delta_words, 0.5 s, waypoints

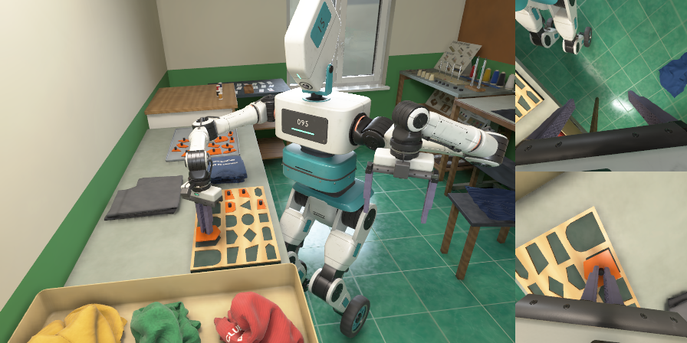R -202 693 929, 0 100 1, -88 0 48, 13. L 332 515 735, 0 100 0, 92 0 -40, 128. Base. Camera 1529, -2 46 89, 100 4 0

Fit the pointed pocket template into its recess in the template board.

R down 4 near 1 tipaway 0 close 6 L right 0 tipaway 0 B500500500
